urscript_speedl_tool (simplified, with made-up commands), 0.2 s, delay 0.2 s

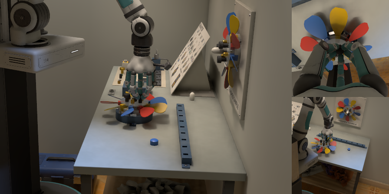R -4 514 1609, -1 100 0, -94 0 -34, 21, tips 0 -19 147, 17 -5 146, 12 13 147, -10 16 146, -19 -6 147. Camera 614, 1 31 95, 100 -3 0

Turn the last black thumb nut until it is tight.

speedl(in_tool([0.000, 0.000, 0.000, 0.03, 0.01, -1.99]), a=5)
rq_move(211)
set_thumb([0.000, 0.000, 0.000])
set_index([0.007, -0.003, 0.005])
set_middle([0.000, 0.010, 0.006])
set_ring([0.004, -0.007, 0.005])
set_little([0.000, 0.000, 0.000])
